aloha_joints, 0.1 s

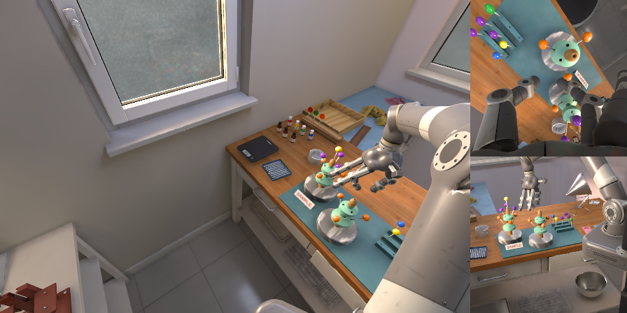R joints 13 36 9 82 -32 83 -128, 641 -79 251, -14 -3 -99, -22 97 0, 32, tips 0 -29 176, 30 123 158, 0 27 178, -30 125 157. Torso joints 898. Base. Camera 14 188 871, 66 28 -70, 39 -92 0
[0.225, 0.631, 0.164, 1.434, -0.564, 1.450, -2.237, 0.21, 0.000, -0.029, 0.176, 0.030, 0.123, 0.158, 0.000, 0.027, 0.178, -0.030, 0.125, 0.157, 0.898, 0.000, 0.000, 0.000]

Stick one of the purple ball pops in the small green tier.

[0.297, 0.599, 0.153, 1.445, -0.563, 1.459, -2.316, 0.21, 0.000, -0.029, 0.176, 0.030, 0.124, 0.157, 0.000, 0.026, 0.178, -0.030, 0.124, 0.158, 0.898, 0.000, 0.000, 0.000]
